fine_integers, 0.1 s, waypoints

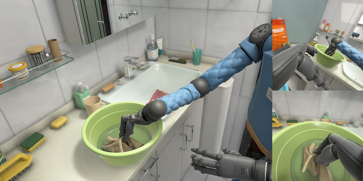R 680 -161 907, 44 17 -88, 35 -94 -1, 0, tips 16 35 124, 24 50 125, 6 50 125, -15 68 120. L 403 51 980, 21 -87 -45, -97 -12 -23, 96, tips 17 13 122, 29 -106 124, 6 -107 125, -18 -107 121. Camera 669 493 1533, -8 -85 -53, -99 15 -8
68003,-16144,90722,-29112,-5295,-7252,0,1614,3471,12435,2372,4999,12475,560,5044,12536,-1450,6826,12002,40274,5146,97976,16028,-16374,12179,9600,1684,1261,12197,2905,-10595,12350,560,-10686,12460,-1799,-10704,12098

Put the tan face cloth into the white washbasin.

68000,-16373,93364,-28833,-5442,-7671,0,2158,7260,10569,2176,2740,11392,560,3854,11859,-1456,6590,11989,40305,5121,97941,16029,-16380,12177,9600,1683,1261,12197,2905,-10594,12350,560,-10685,12460,-1800,-10704,12098
